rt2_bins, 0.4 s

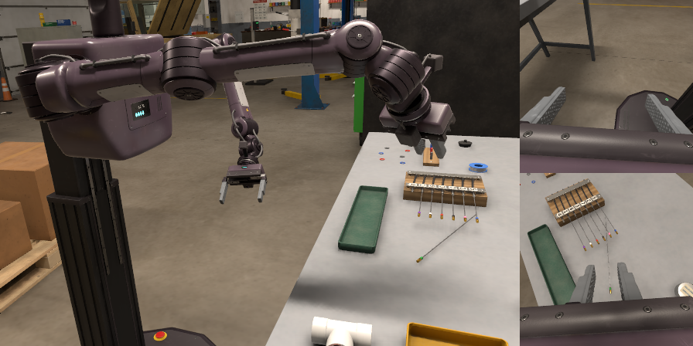R 777 -33 1093, 30 61 -73, 90 -44 0, 30. L 264 230 828, 15 -87 -47, -99 -12 -10, 110. Camera 755 -873 1343, -34 88 -34, 94 34 -5

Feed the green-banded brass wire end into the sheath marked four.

0 127 127 99 128 128 128 186 128 128 99 128 128 128 0
